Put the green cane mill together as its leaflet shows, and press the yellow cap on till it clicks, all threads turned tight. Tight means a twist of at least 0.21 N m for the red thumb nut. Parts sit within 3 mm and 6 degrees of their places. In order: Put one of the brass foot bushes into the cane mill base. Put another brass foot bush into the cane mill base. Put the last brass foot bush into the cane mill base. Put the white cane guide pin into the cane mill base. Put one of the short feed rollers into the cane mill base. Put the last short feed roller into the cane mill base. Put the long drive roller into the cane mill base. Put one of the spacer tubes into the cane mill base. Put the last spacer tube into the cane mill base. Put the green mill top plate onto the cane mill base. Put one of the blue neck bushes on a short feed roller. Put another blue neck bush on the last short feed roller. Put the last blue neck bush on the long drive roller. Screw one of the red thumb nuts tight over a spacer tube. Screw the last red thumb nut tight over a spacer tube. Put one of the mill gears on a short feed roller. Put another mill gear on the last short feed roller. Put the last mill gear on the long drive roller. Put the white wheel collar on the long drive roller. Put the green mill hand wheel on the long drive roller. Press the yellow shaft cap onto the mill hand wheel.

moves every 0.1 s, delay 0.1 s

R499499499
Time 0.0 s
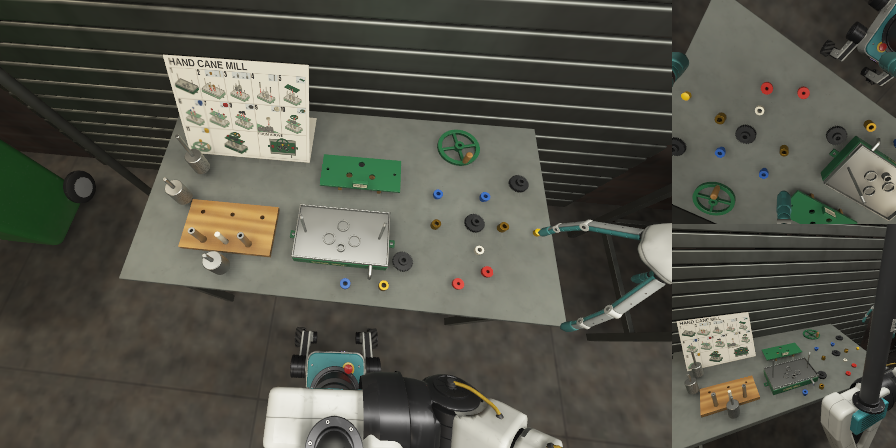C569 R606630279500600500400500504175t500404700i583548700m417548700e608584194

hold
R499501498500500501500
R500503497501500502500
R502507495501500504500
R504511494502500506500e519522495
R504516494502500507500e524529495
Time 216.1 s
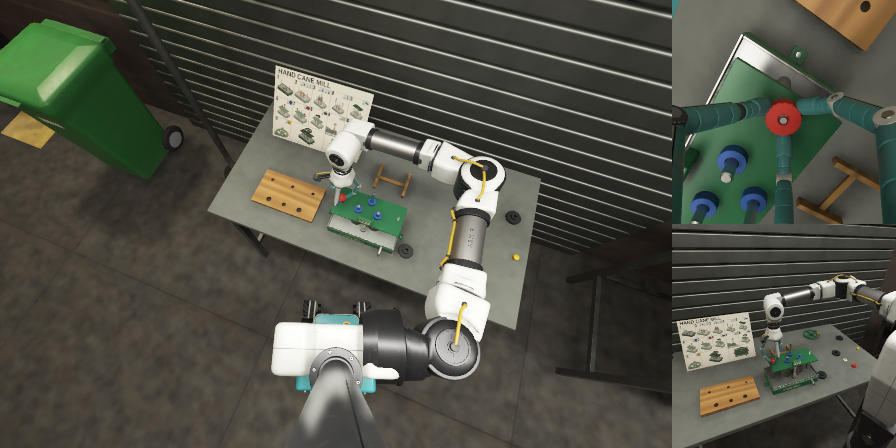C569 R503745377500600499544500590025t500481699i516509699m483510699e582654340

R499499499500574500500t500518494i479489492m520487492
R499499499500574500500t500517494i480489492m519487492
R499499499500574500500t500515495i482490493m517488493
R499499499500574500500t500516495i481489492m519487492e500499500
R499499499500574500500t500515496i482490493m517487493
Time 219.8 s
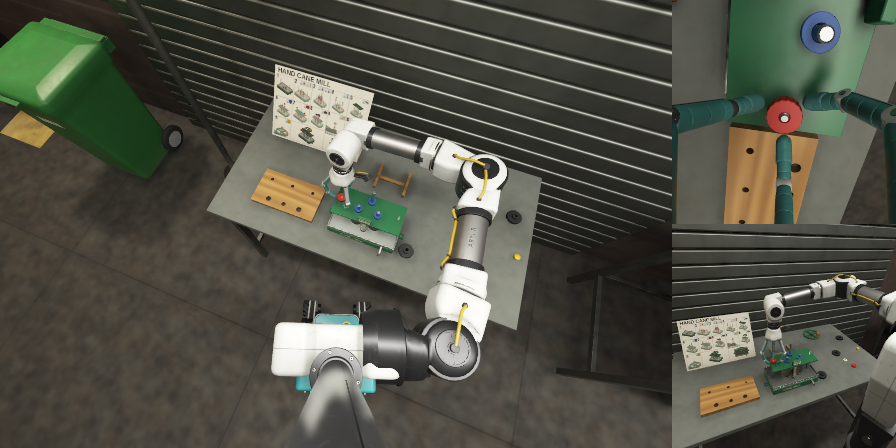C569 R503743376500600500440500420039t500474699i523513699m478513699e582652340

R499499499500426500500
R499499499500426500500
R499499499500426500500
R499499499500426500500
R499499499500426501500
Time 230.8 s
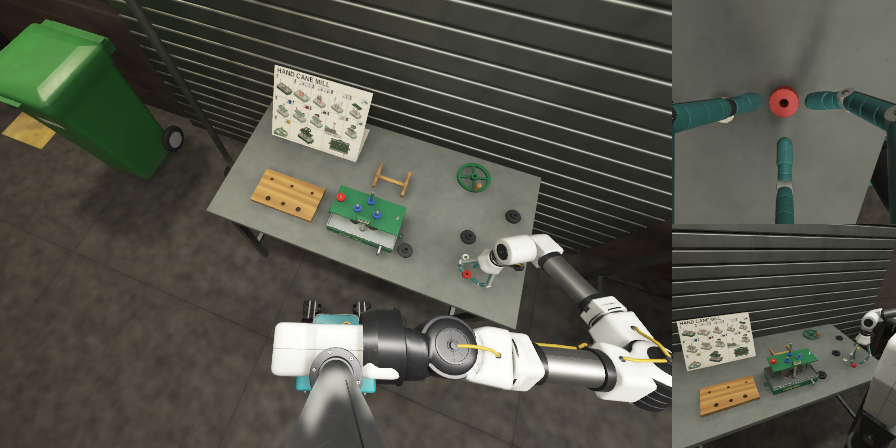C569 R622772312500600500427500432043t500472699i524514699m476515699e640654238

hold
hold
R498498500
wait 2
R498505500500499500500
R499512500
R499519500
R500521500501499500500
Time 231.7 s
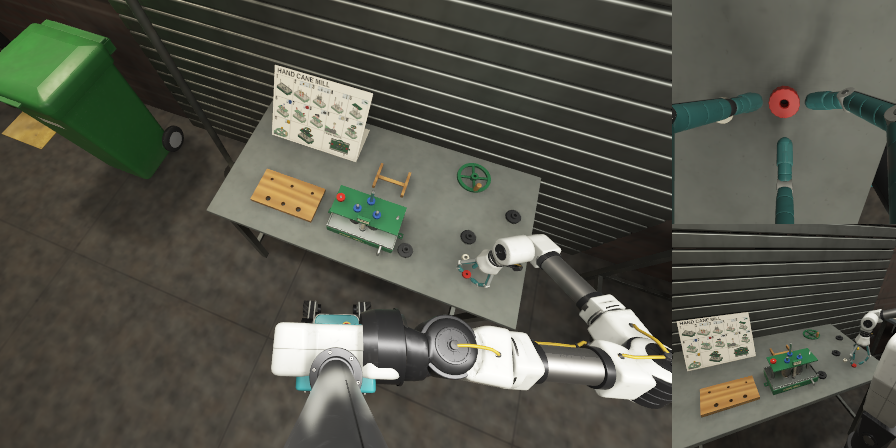C569 R622775312500600500427500431043t500472699i524514699m476515699e640654239

R500519500
R499515499
R499508499
hold
hold
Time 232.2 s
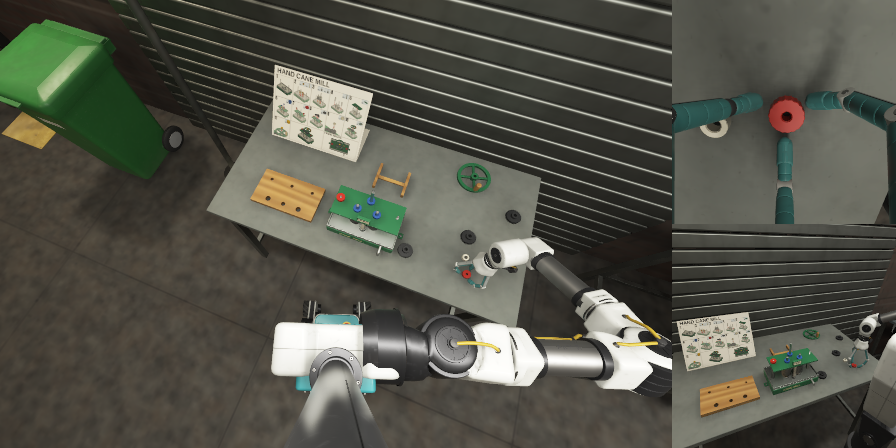C569 R622782313500600501428500431043t500472699i524514699m476515699e641655244

Rt500502500i498499500m501498500
Rt500504500i497498500m503497500
Ri497498500
Rt500504500i497498500m504498500
Rt500504501i497498501m504498501
Ri497498501
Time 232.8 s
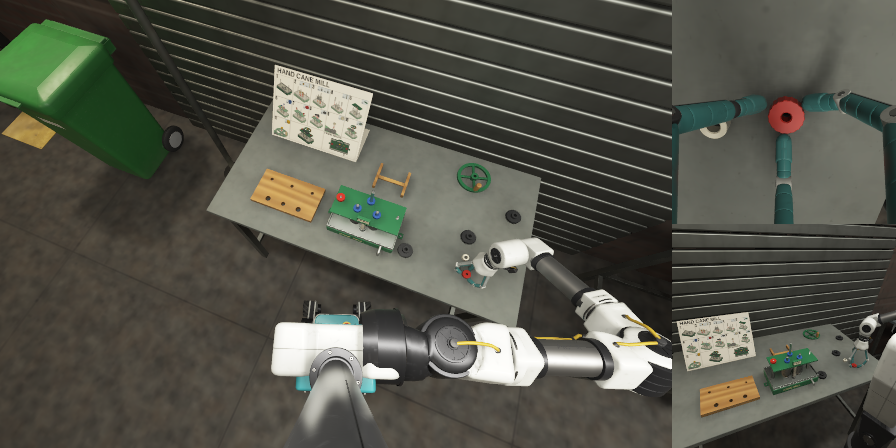C569 R622782312500600501428500431035t500476699i521512699m479512699e641655244

Rt500504500i496498500m504498500
Rt500506500i495497500m505497500
Rt500501500i499500500m501499500
Rt500506498i491495497m509495497
Rt500512495i483490493m517490493
Rt500518494i478487491m522487491
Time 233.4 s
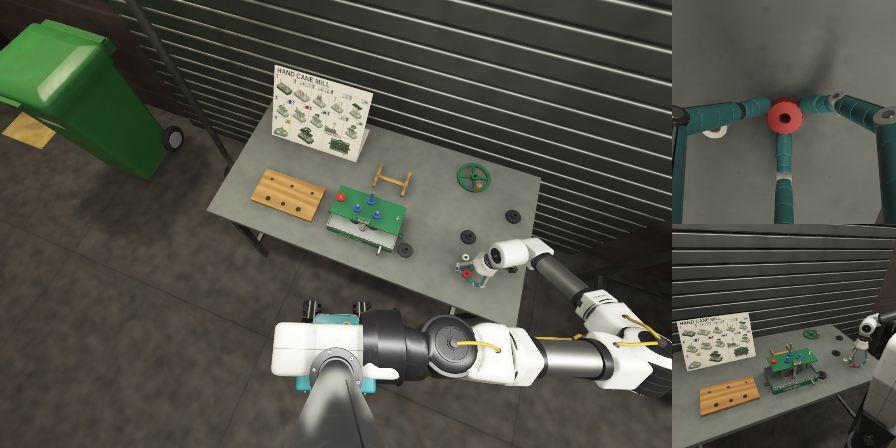C569 R622782313500600501428500431027t500481700i518510700m483510700e641654244

Rt500517494
Rt500516495
hold
hold
R498490499500496500500
R498482500500492500500
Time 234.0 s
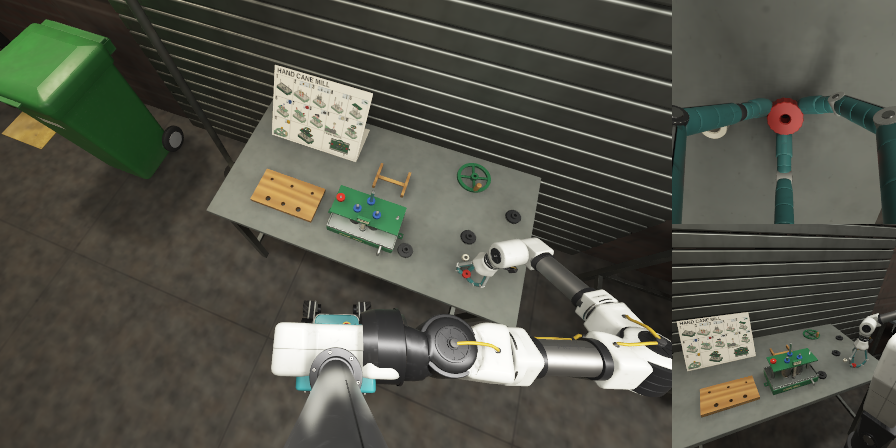C569 R622782312500600501428500431025t500482699i517510699m484510700e641655244

R497473500500486500500
R496470501500481500500
R494469502500478500500
R493469503500477500500e498500488
R490469505500476500500e498503491
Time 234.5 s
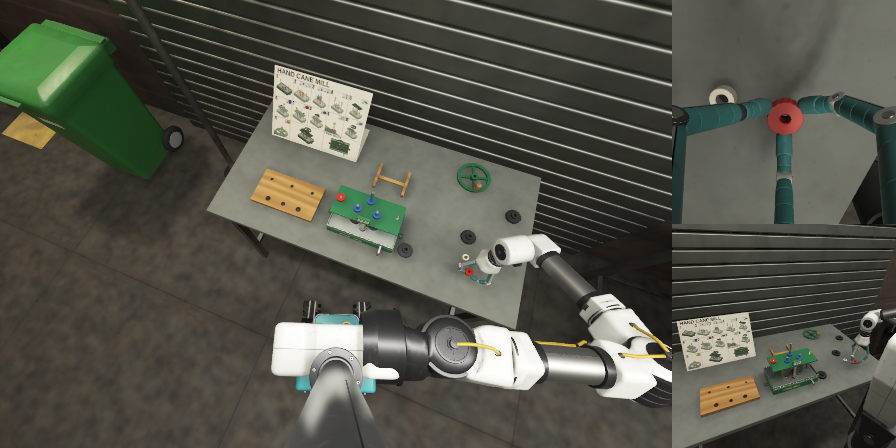C569 R621773313499600501443500418025t500482699i517510699m484510700e640653239

R488470506499476499500
R485472507500476499500
R484474508500476500500
R482475510500476500500t500515495m522488491
R481476510499476500500
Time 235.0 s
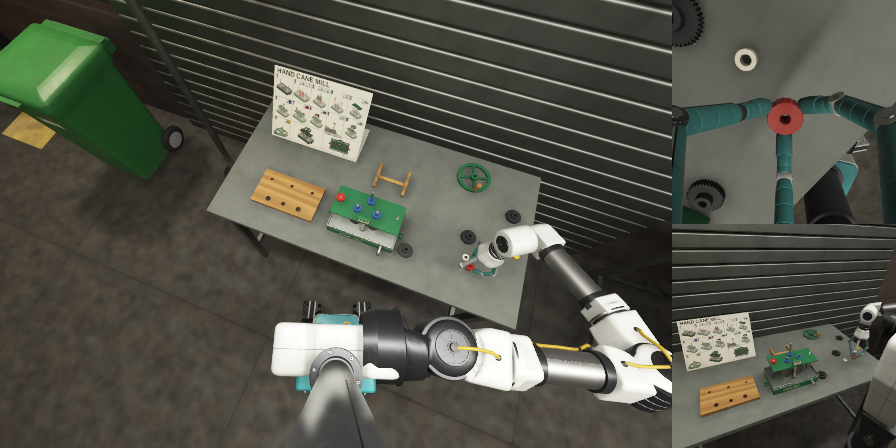C569 R617761316500600501473501404025t500482699i517510699m484510700e640654237

R479478511499476500500
R477479512500476500500
R476481512500476500500
R476482513500476500500
R476484513500476500500
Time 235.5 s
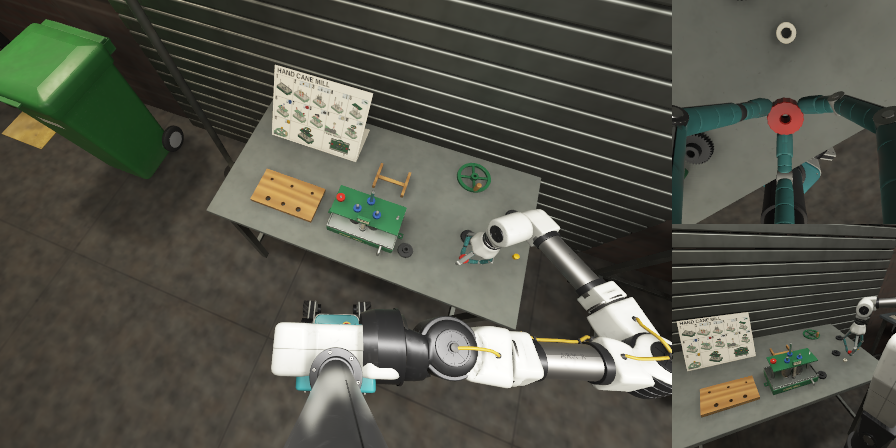C569 R609753321500600500507500400025t500482699i518510699m484510699e641653242

R475485514500476500500
R474487514500476500500
R473488514500476500500
R473489515500476500500
R473490514500476500500
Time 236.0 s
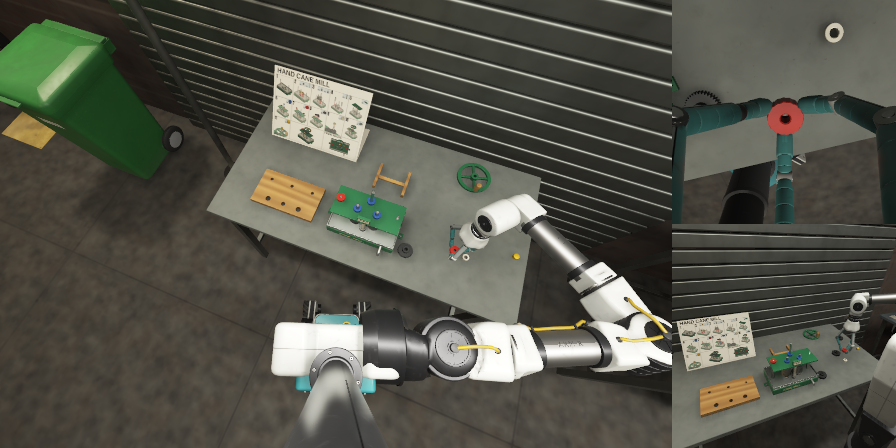C569 R599747327500600500541500409025t500482699i518510699m484510699e641653252

R473490514500476500500
R473491514500476500500
R473491515500476500500i478488491m521487491
R473492515500476500500
R473492515501476500500e495496528
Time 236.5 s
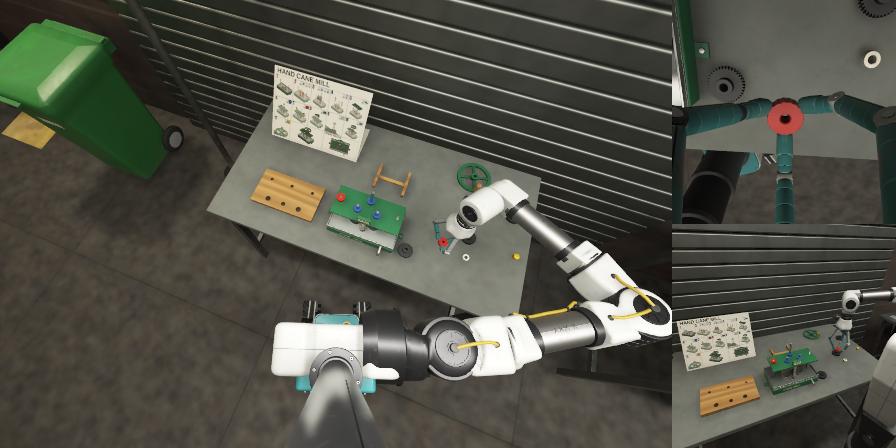C569 R589744333500600500569500428025t500482699i517510699m484510699e640652264

R473492515501476500500e494496527
R473492515501476500500e494494527
R473492515500476501500
R473492515500476501500
R473492515500476500500
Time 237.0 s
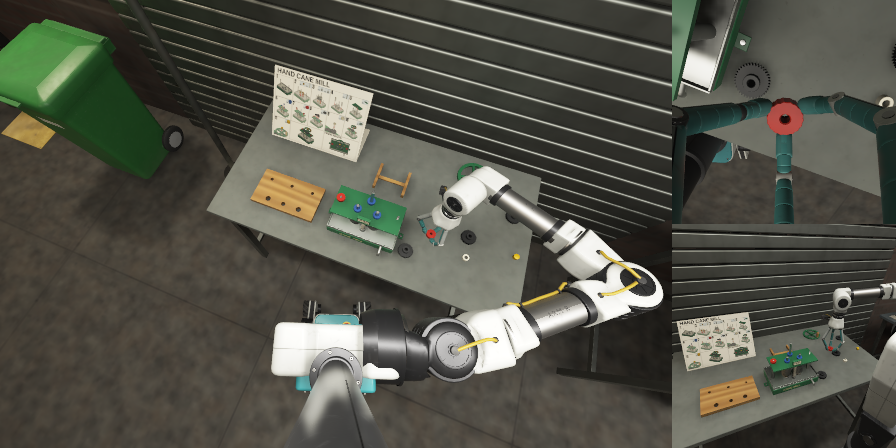C569 R578741340500600500589500455025t500482699i517510699m484510699e638651277

R472491514500476500500
R472491514500476500500
R472492514500476500500
R473492515501476500500
R473492515501476500500
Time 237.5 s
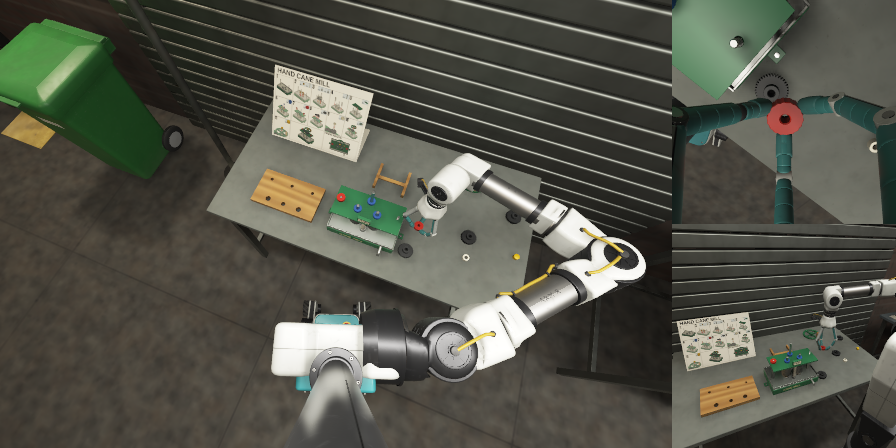C569 R568738346500600500599500488025t500482699i517510699m484510699e633649290

R473492515501477500500
R474493514500478500500
R476493512500479500500e488496520
R483495508500485500500e493496512
Rt500514496i478487491m522488491
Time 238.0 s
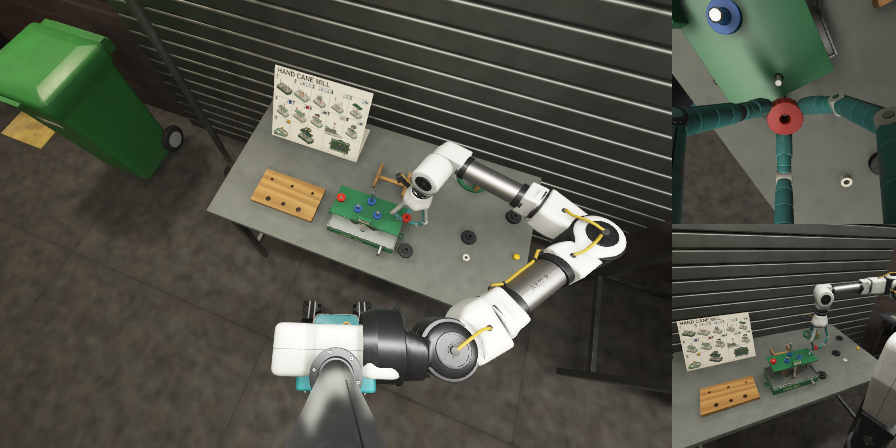C569 R558736352500600500598500520025t500482699i517510699m484510699e628648301

hold
hold
hold
hold
hold
hold
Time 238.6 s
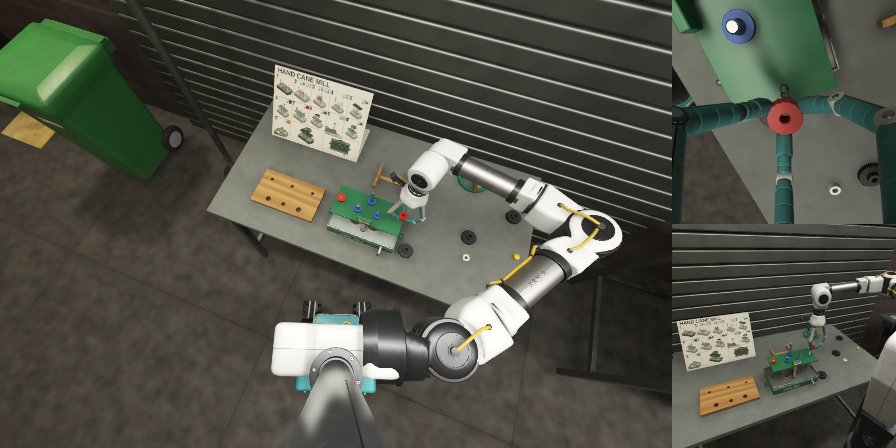C569 R556735354500600500596500527025t500482699i517510699m484510699e626648303

hold
R498500499
R497501500
R496502501
R495503502
R494503503
R494503503
R495503502
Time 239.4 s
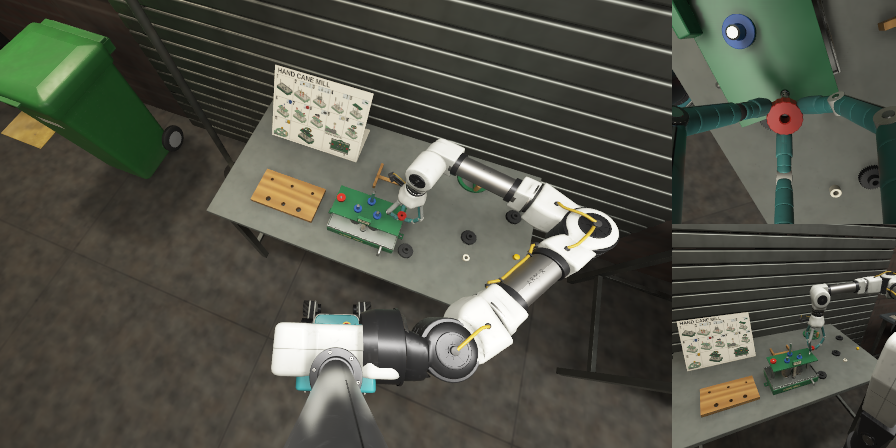C569 R554736354500600500596500527025t500482699i517510699m484510699e625648304

R496504501499500500500
R497505500
R498506500
R498506500
R499506499
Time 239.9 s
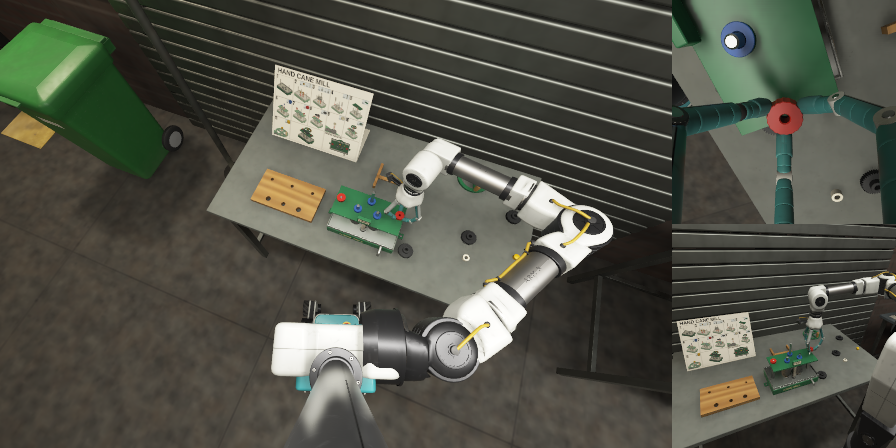C569 R553739355500600499596500527025t500482699i517510699m484510699e624649306

R499505499
R499505499
R499505499
R499506499
R499505499
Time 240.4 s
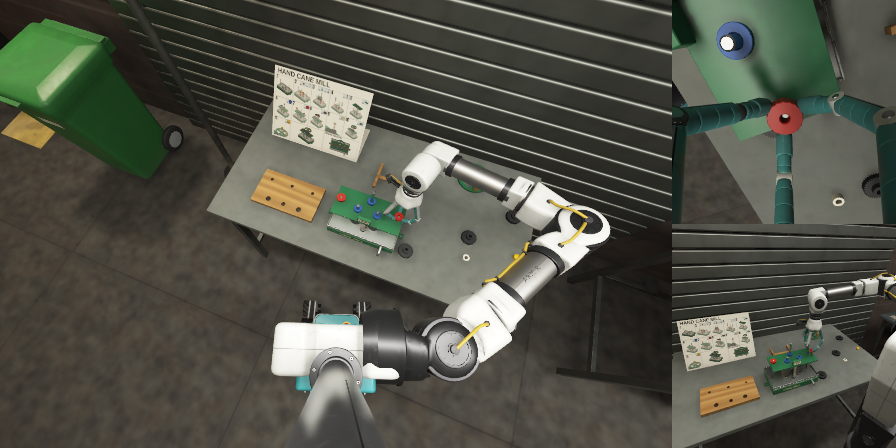C569 R553741355500600499596500527025t500482699i517510699m484510699e624650306

hold
hold
hold
R498499499500522500500t500517495i475486490m525486489
R498499499500543500500t500519494i472484488m528484487e502499498
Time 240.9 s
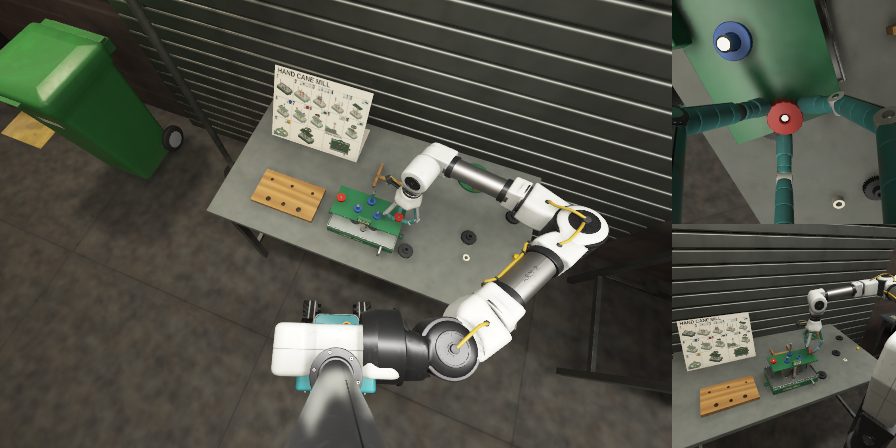C569 R553743356500600499596500527025t500482699i517510699m484510699e624651306

R498499499500561499500i471484487
R498499499500567499500t500520493
R499499499500568499500i471485487m527483487
R499499499500569499500
R499499499500569499500e503501497
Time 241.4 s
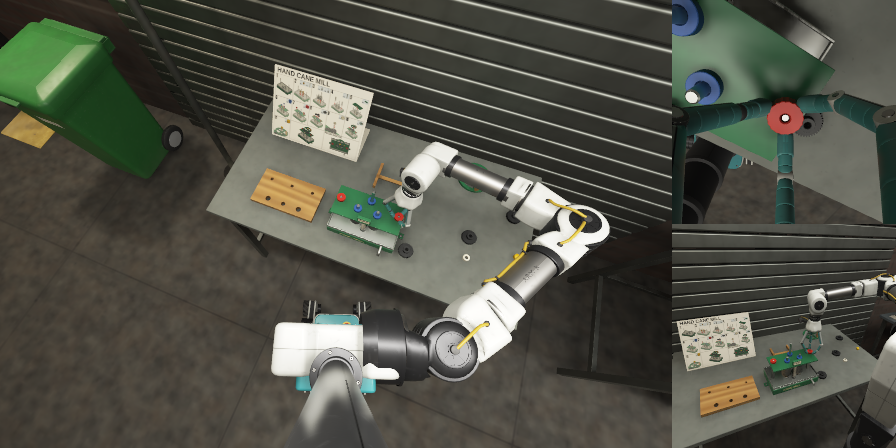C569 R553742355500600499589500454025t500482699i518509699m485510699e624650306

R499499499500569499500
R499499498500569499500
R499499498500569499500i470486488
R499499498500569499500e500501499
R499499498500569499500
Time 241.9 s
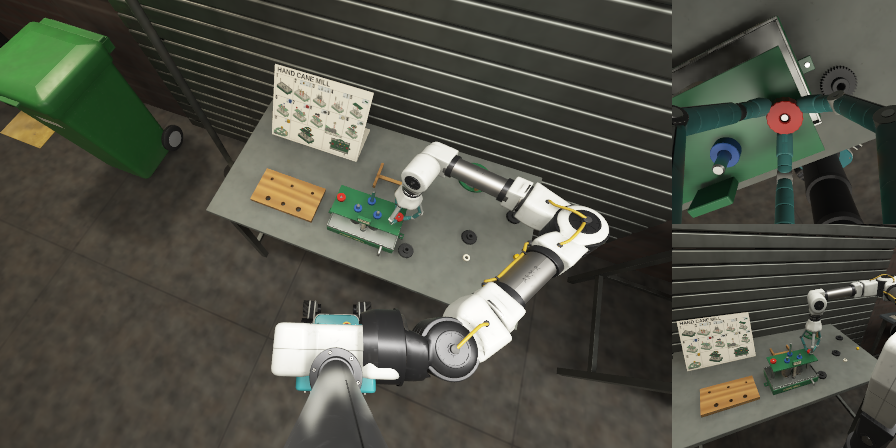C569 R553742355500600499512499401025t500481699i518509699m485509699e624651306

R499499498500569499500
R499499498500570499500
R499499498500570499500e503501497
R499499498500569499500
R498499498500569500500
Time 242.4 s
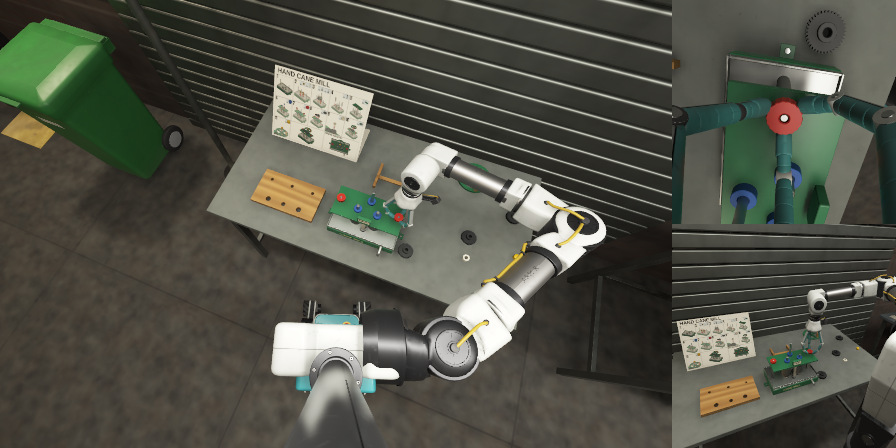C569 R553743356500600499425500434025t500481699i517509699m484509699e624652306

R498499498500569500500
R498499498500569500500e502502497
R498499498499566500500
R498499498499548500500
hold
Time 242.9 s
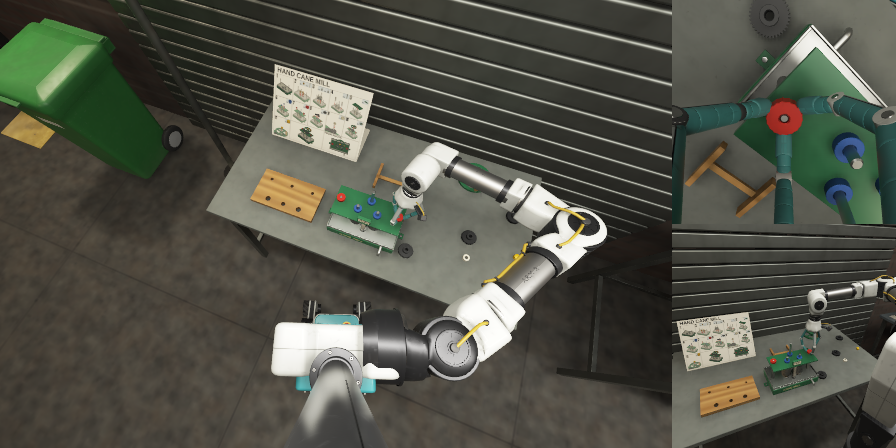C569 R553743356500600499403500525025t500481699i517510699m484509699e624652306

hold
hold
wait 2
Rt500510497i485492495m515491495
Rt500499500i500500501m500500501
R497499497501499499500i501500500m499500500
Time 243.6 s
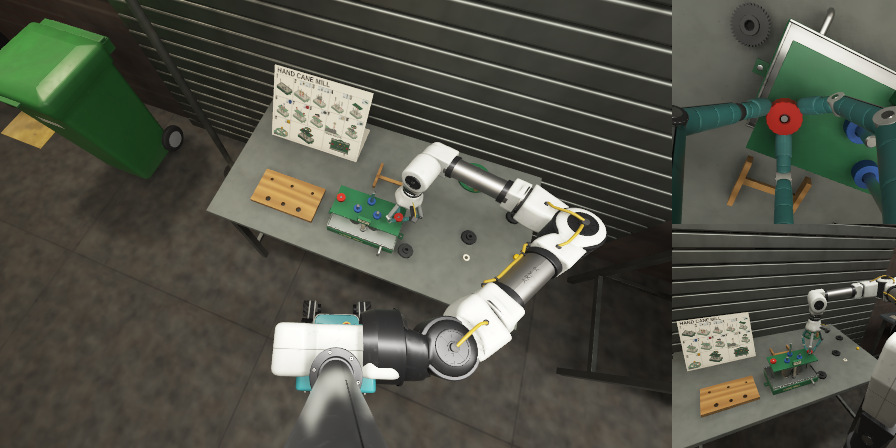C569 R553743356499600499412500547025t500481699i517510699m483509699e624653306

R497499497501495499500t500499500i501501500m499501500
R497499497501476499500t500499500i502501499m499501499
R498499498501454500500t500498500i503502500e501497498
R498499499501437500500t500495500i504502500m497503499
R499499499501430500500t500494500m497503500
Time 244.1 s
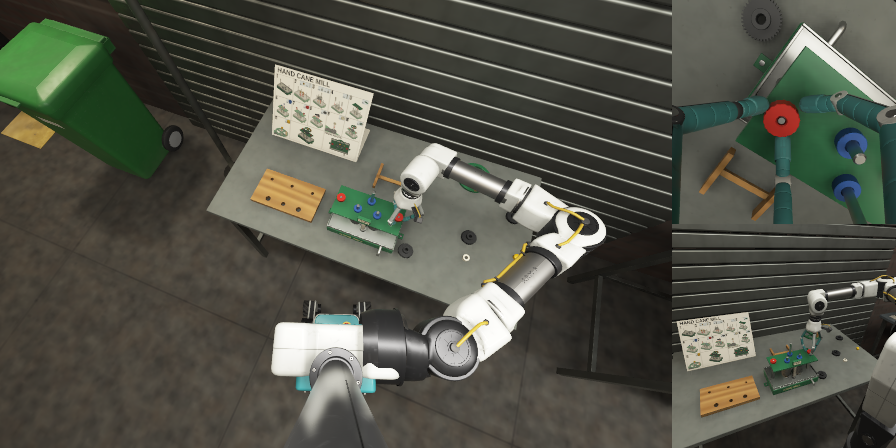C569 R553743355500600500402500518033t500477699i520512699m479511699e624653306

R499499499500427500500i502501500m497502500
R499499499500426500500t500499500e501498498
R499499499500426500500t500501500
R499499499500426500500
R499499499500426500500i501500500m501500500
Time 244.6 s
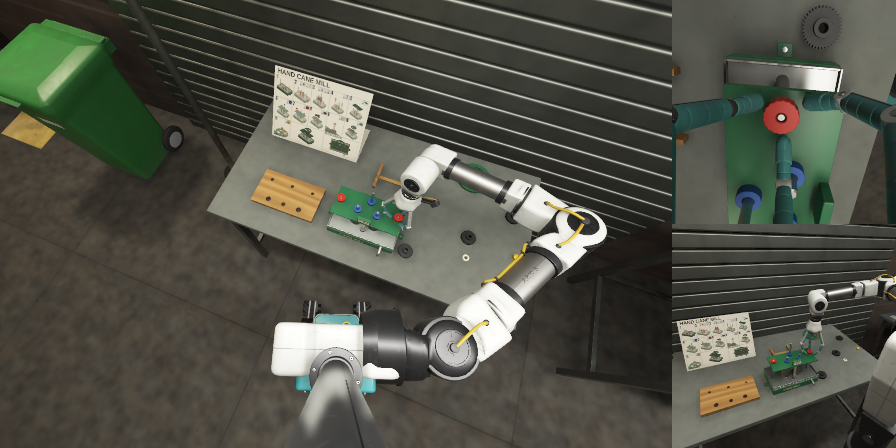C569 R553744355500600500434500425040t500473699i522513699m477513699e624652306

R499499499500426500500e503498497
R499498499500426500500
R499498499501426500500
R499498499500426500500
R499499499500426500500e502498498
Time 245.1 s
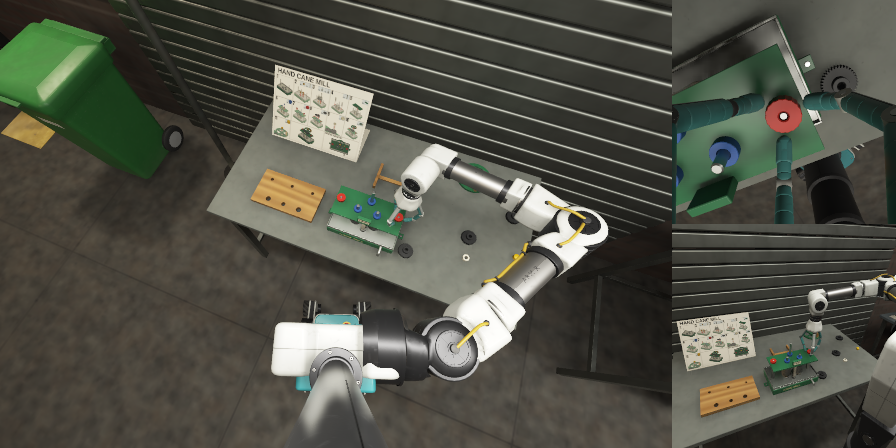C569 R553743355500600500532500405040t500473699i523513699m477513699e624651306

R499499499500426500500
R499499500500426500500
R499499499500426500500
R499499499500426500500e502498498
R499499499500426500500
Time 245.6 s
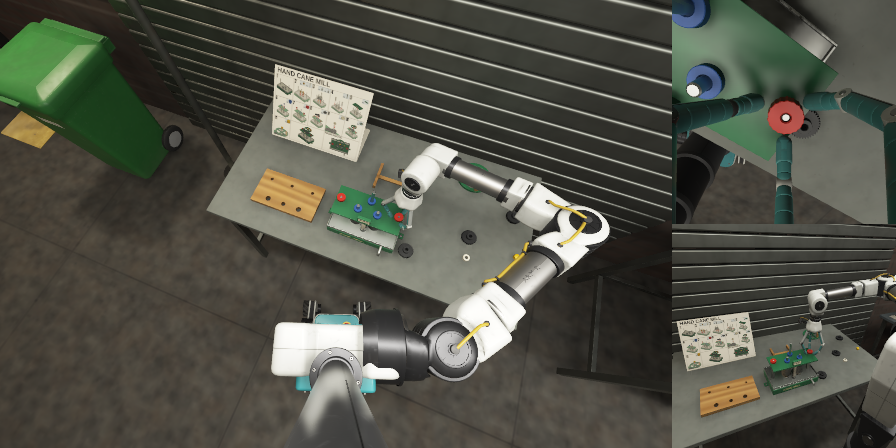C569 R553743355500600500598500480040t500473699i523513699m477513699e624650306

R498498499500426501500
R499499499500426500500
R499499499500427500500e501498499
R499499499500427500500
R498498499500426500500
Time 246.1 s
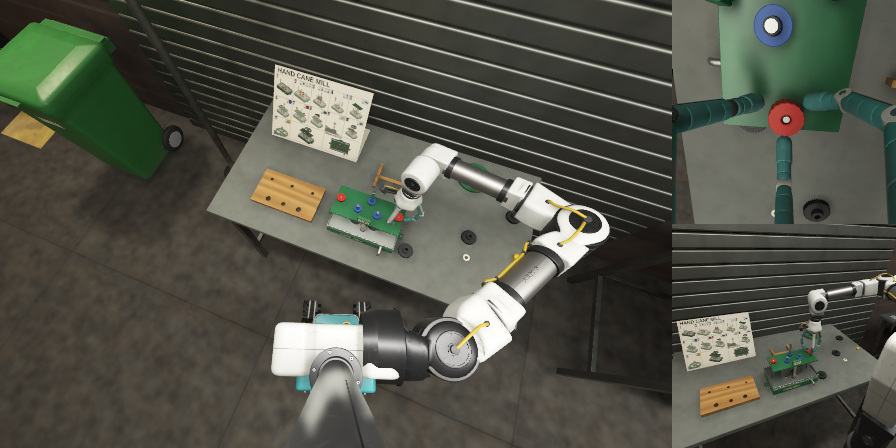C569 R553743355500600500567500574040t500473699i523513699m477513699e624650306

R499498499500426500500
R499499499500426500500e501499499
R499499499500426500500
R499499499500430500500t500502500i498499500m502499500
R499499499500449500500t500508500i496498500m503498500
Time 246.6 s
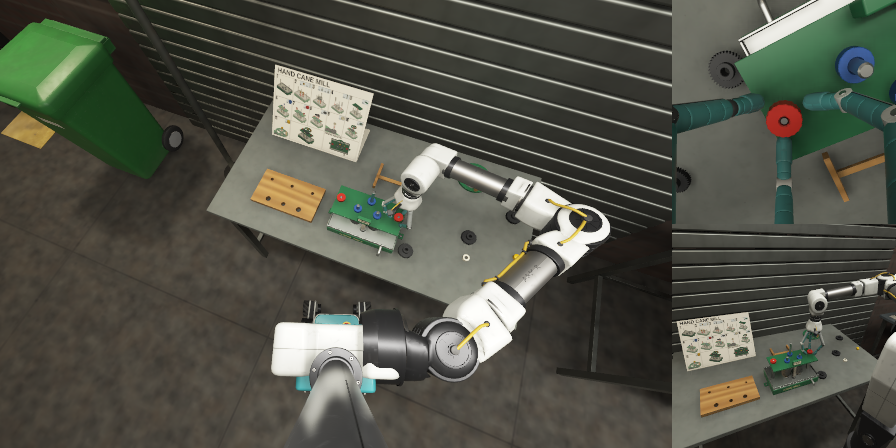C569 R553743355500600500470500595040t500473699i523513699m477513699e624649307

Rt500504500i496498500m503498500
Rt500504500i496498500m503498500
R498499499500501500500t500503500i496498500m504498500
R498499499500521500500t500503499i496498499m504498499
R498499499500543500500t500509497i489494496m512493496e501499499
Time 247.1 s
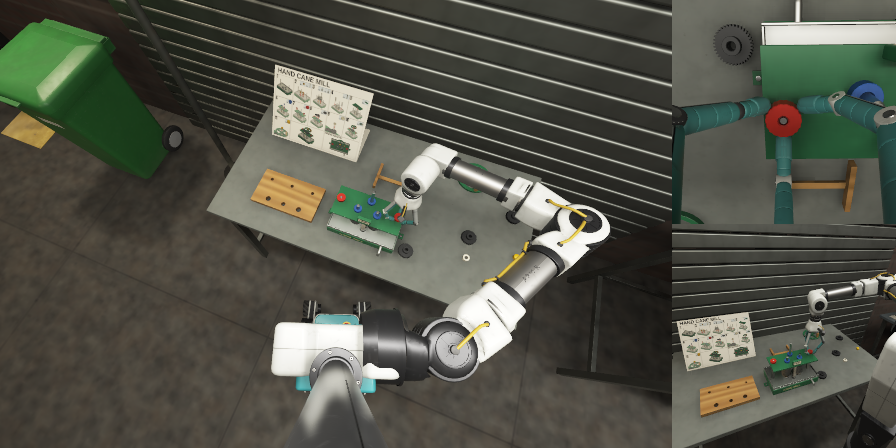C569 R553743355500600500441500581029t500480699i517510699m480511699e624650306

R499499499500559500500t500512496i485492494m517490494
R499499499500566500500t500514495i483491493m518488493
R499499499500568500500t500513496
R499498498500569500500m517487493e502502497
R499498498500569500500i483492494
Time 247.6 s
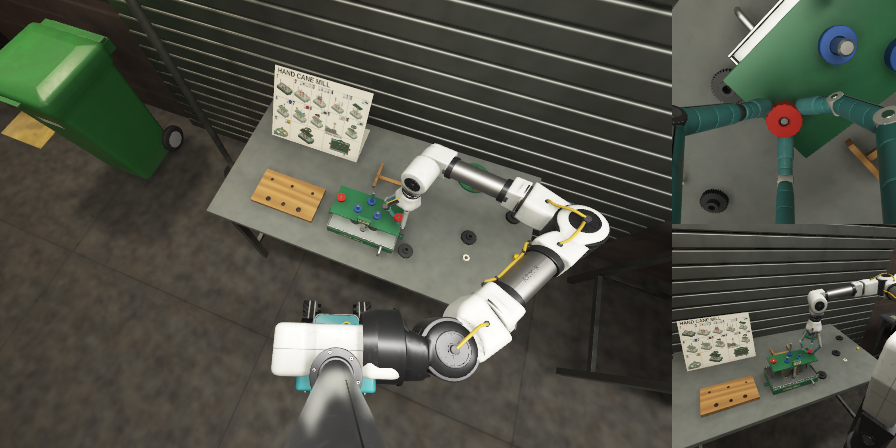C569 R553743355500600500519500598025t500482698i516509698m483512699e624650306

R499498498500569500500i482492494
R499498498500569500500t500514495i479490492m519485492e501500498
R499499498500570500500t500516495i476489491m521483491
R499499497500570500500t500518494i473487489m524481489
R499499497500569500500
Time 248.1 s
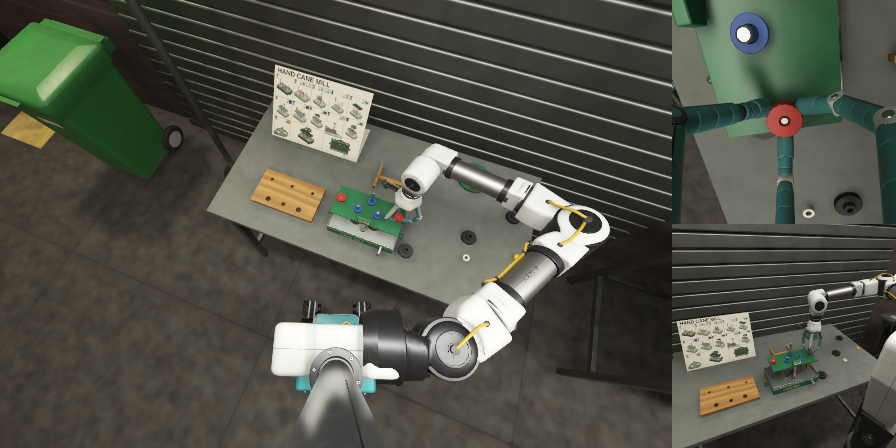C569 R553743355500600500592500539025t500482698i516509699m483511699e624650306

R499498497499569500500m523481489e502500498
R498498497499569500500i473488489
R498498497499569500500
R498498497500569500500
R498499496500569500500
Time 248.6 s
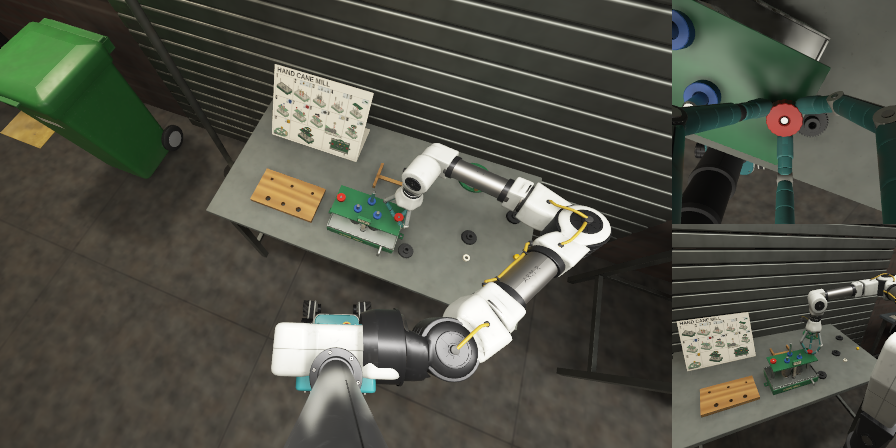C569 R553743355500600500584500445025t500482698i517509699m483511698e624650306

R497499496500569500500e501502498
R497498497500569500500e502499498
R497498497500569500500
R497498497500569500500
R497498497500569500500
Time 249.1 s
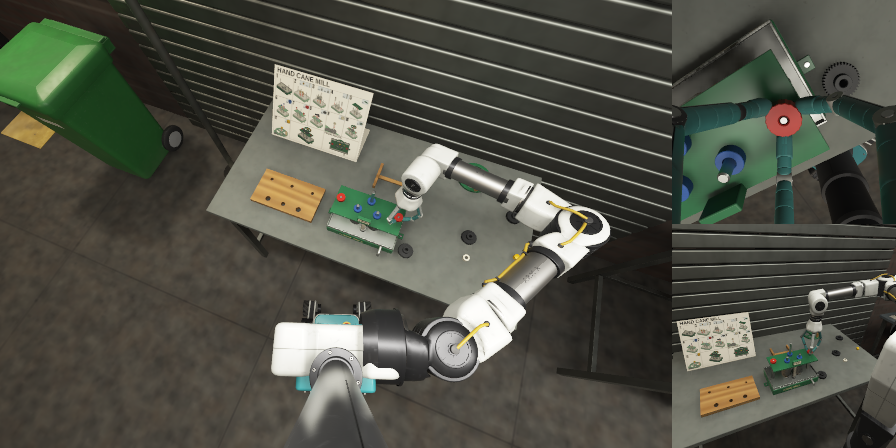C569 R553743355500600501502501400025t500481698i516508698m483510698e624650306

R496499498500569500500
R496499498500569500500e501501499
R496498498500569500500e502501498
R497498498500569500500i474490490m523483490e502499498
R497499499500569500500
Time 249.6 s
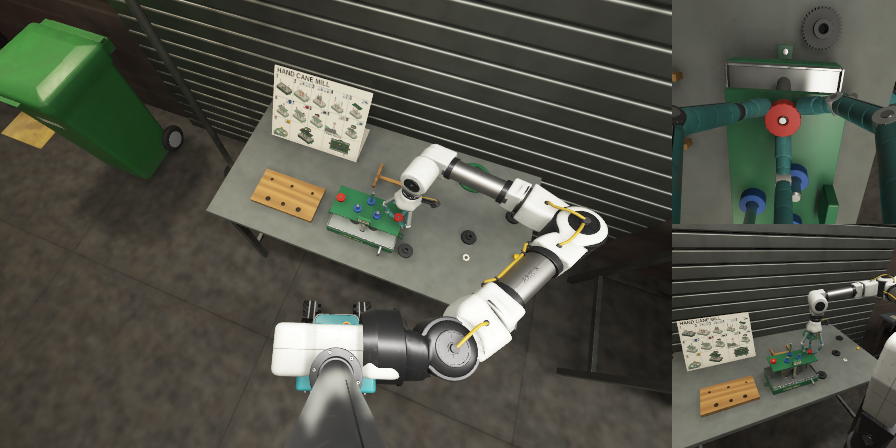C569 R553743355501600500418501443025t500481698i516508698m482509698e624652306

R497498499500569500500
R497498499500569500500
R497499499500566500500
R498499499500548500500t500520493i477488490m525484489
Rt500513496i485492494m517489493
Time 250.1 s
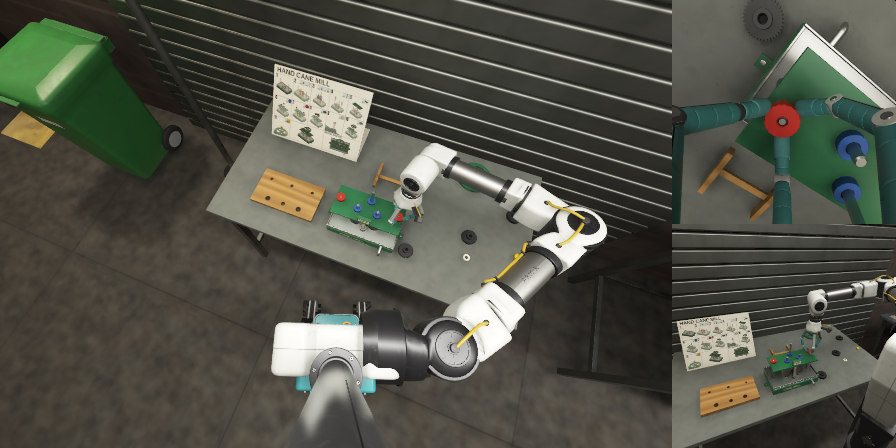C569 R553742355501600500406501534025t500481698i514509698m481508699e624652306

Rm518489493
hold
R499498499500501500500i485492494
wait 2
Rt500507498i492496497m509494497
Rt500499500i499500500m500499500
R499498500501500500500i501500500m499500500
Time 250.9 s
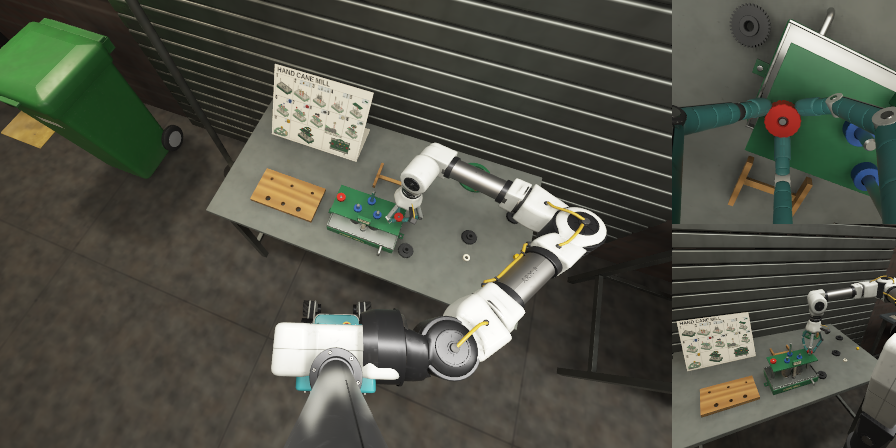C569 R553742355500600500412501547027t500480698i515509698m480510699e624652306

R499498501501496501500t500498500i501501500m499501500e503496496
R500498501501476501500t500498500i501501500m498501500
R500498500500454500500t500498500i502502500
R499498499500437500500t500498500
R499499499500429500500t500499500
R499499499500427500500i502501500e503498497
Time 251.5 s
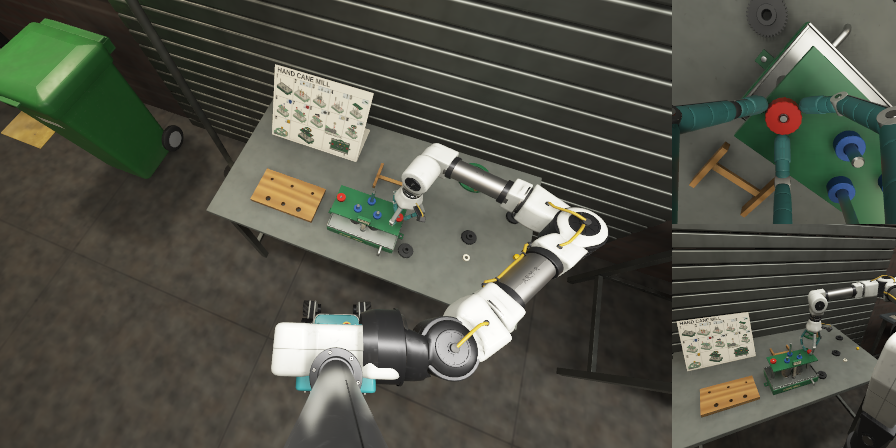C569 R553743356500600500400500510034t500477699i519512699m478511699e624652306

R499499499500426500500t500499500i503501500m499501500
R499498499500426500500i503501500m499502500
R498498499500426500500t500498501e502498498
R499499499500426500500
R499499499501426500500i501500500
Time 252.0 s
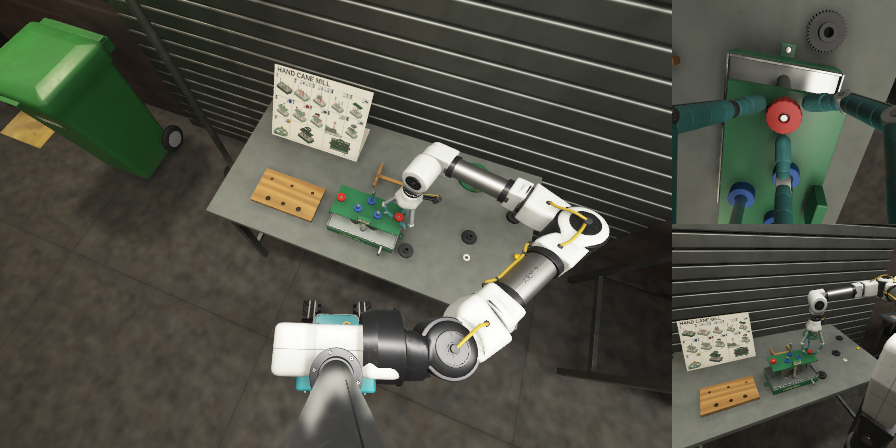C569 R553742356499600499441499419038t500475699i522513699m477512699e624651306

R499499499501426500500e500498499
R499499499500426500500
R499499499500426500500
R498499499500426500500
R499499499500426500500e502498498
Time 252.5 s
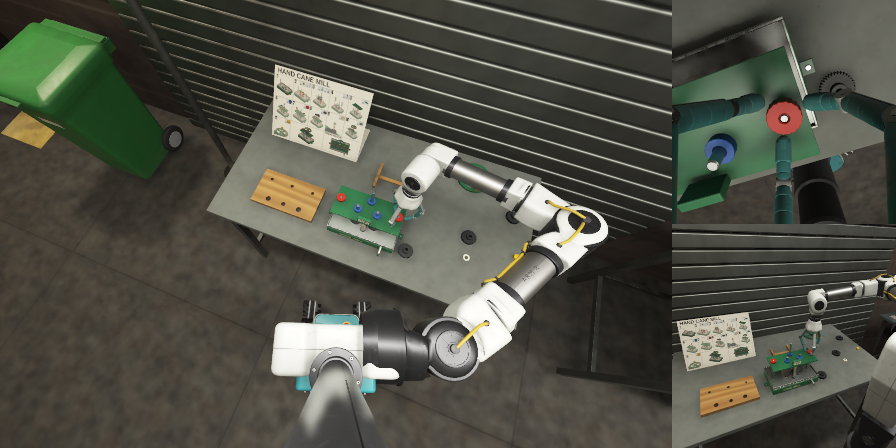C569 R553743356500600499540499409039t500474700i523513699m477513699e624651306

R499498499500426500500
R499498499500426500500
R498499499500426500500
R499499499500426500500e502498498
R499499498500426500500
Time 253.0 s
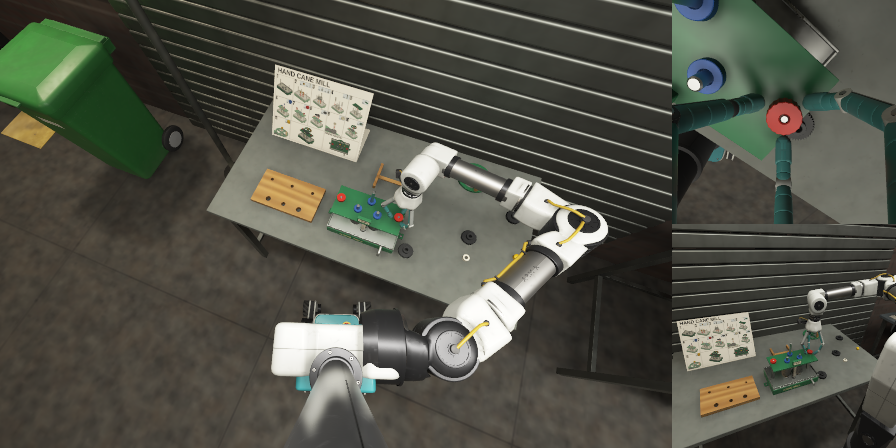C569 R554743356501600499599499489039t500474700i523513699m477513699e624651307

R499499499500426501500
R498499499500426501500
R499499499500427500500e503498497
R499499499500427500500
R499498499500426500500
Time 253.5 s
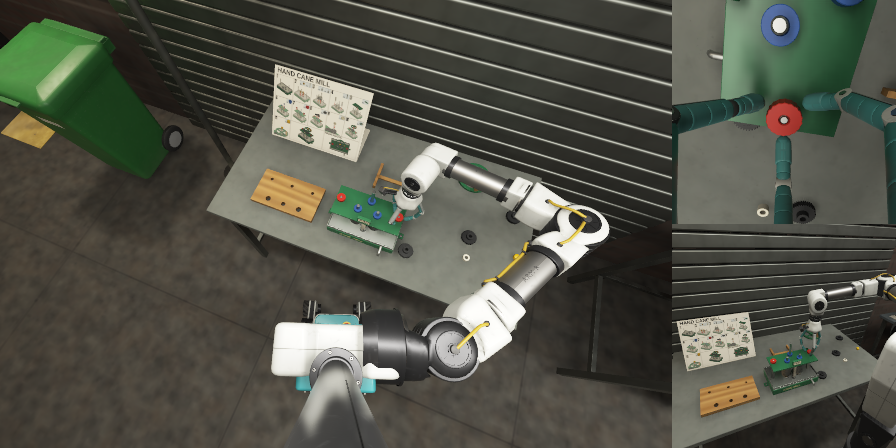C569 R553743356500600500559500580039t500474700i523513699m477513699e624650306

R499498499500426500500
R499499499500426500500e502499498
R499499499500430500500t500503500i498499500m502499500
R498499499500449500500t500505500i497498500m504498500
Rt500505500
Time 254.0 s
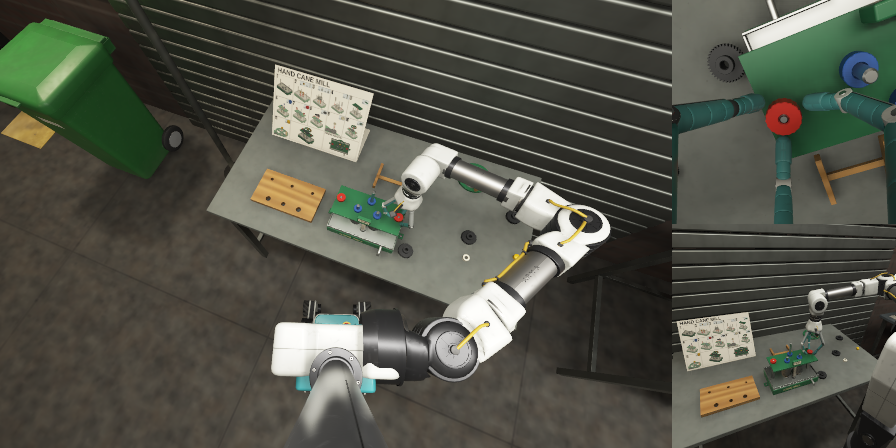C569 R553743356500600500461500592039t500474700i522513699m477513699e624649306

Rt500505500i497498500m504498500
R499499499500501500500t500501500i497498501m504498501
R499499499500523500500i497499501
R499499499500546500500t500502499i500501500m501500499
R499499499500563499500t500511497i491495496m510494496e501501499
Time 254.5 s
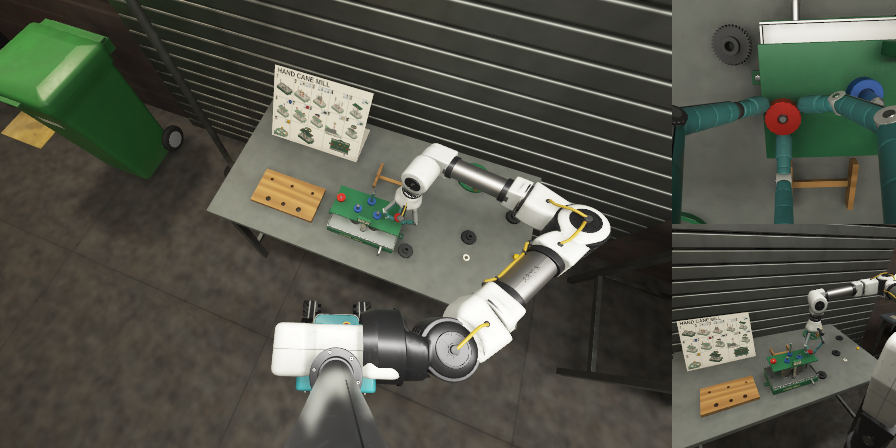C569 R553743356500600500445500584029t500478700i518510700m482511700e624650306

R499499499500570499500t500519494i480489492m519487491
R498499499500573499500t500523492i473484488m526482488
R498499499501574500500t500515495i481489493m517487493e502499498
R499498499501574500500i482490493
R499498499501574500500
